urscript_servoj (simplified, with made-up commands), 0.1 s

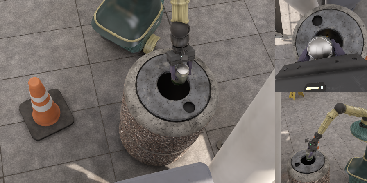R joints -58 58 -8 89 -129 -5 -45, 462 525 754, 31 38 -87, 78 -63 0, 64. Torso joints 605. Camera 1252 637 2164, -40 -15 -91, -51 86 8
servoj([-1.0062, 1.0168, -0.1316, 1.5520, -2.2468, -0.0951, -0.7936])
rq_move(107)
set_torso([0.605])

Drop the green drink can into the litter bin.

servoj([-1.0564, 1.1027, -0.2015, 1.4355, -2.2259, -0.1460, -0.7522])
rq_move(120)
